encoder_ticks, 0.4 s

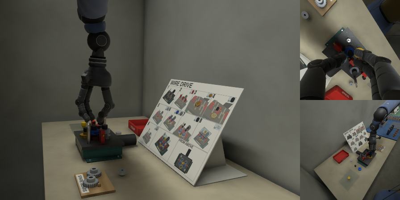R joints 122 42 -115 133 -69 17 47, 550 -167 136, -5 5 -100, -68 73 7, 19, tips 0 -22 176, 15 20 178, -15 20 178. Torso joints 605. Camera 341 -1029 323, 44 89 -14, 90 -44 3
3434,2521,741,3565,1259,2247,2582,19,0,-22,176,15,20,178,-15,20,178,605

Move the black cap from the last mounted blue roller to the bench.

3425,2522,738,3563,1262,2239,2578,20,0,-22,176,15,20,178,-15,21,178,605
